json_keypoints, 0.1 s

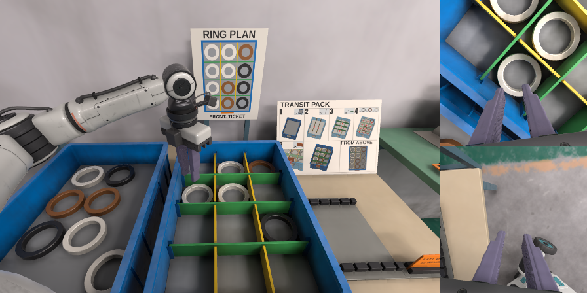R 370 -430 954, 0 0 -100, -96 -29 0, 28. L 470 305 906, 1 0 -100, -18 -98 0, 28. Base. Camera 148 40 1292, 72 38 -58, 47 -89 0
{"right": {"points": [369.8, -430.0, 1074.2, 393.3, -423.3, 954.2, 347.3, -437.2, 954.1]}, "left": {"points": [468.6, 304.5, 1025.8, 465.3, 281.1, 905.7, 474.0, 328.7, 905.9]}, "base": [0.0, 0.0, 0.000]}

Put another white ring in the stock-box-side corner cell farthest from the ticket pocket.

{"right": {"points": [369.7, -429.7, 1074.4, 393.2, -423.1, 954.5, 347.2, -436.9, 954.3]}, "left": {"points": [458.3, 346.4, 1045.8, 454.7, 323.0, 925.7, 463.3, 370.6, 925.9]}}
